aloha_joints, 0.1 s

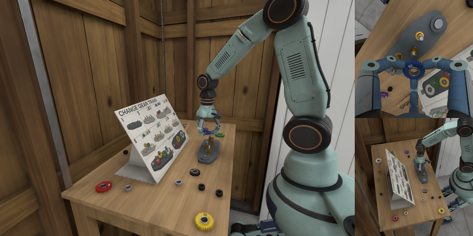R joints 24 1 124 7 45 -43, 317 -138 92, 0 0 -100, 97 26 0, 39, tips 0 -27 132, 23 14 132, -24 14 131. Torso joints 155. Base. Camera 188 618 404, 33 -90 -29, -94 -34 -2
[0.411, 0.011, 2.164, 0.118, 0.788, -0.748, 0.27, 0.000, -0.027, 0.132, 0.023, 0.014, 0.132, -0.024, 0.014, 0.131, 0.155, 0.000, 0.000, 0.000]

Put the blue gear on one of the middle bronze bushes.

[0.396, 0.031, 2.199, 0.117, 0.745, -0.724, 0.17, 0.000, -0.018, 0.128, 0.012, 0.008, 0.126, -0.012, 0.007, 0.124, 0.155, 0.000, 0.000, 0.000]
